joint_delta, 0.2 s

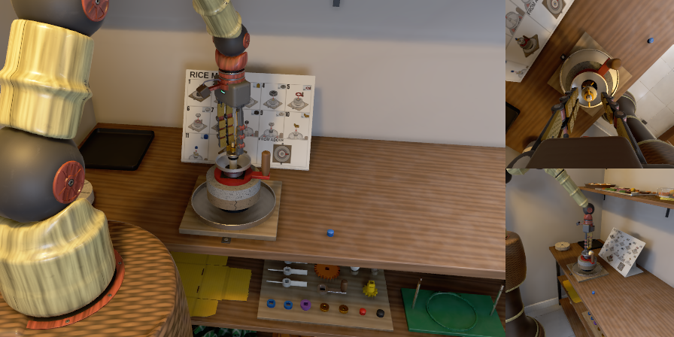R joints 28 30 28 81 0 41 32, 590 -295 217, 0 0 -100, -86 -50 0, 48. Torso joints 393. Base. Camera -502 -225 840, 84 -9 -54, -11 -99 1

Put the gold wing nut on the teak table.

R500501499499500501500460 B500500500
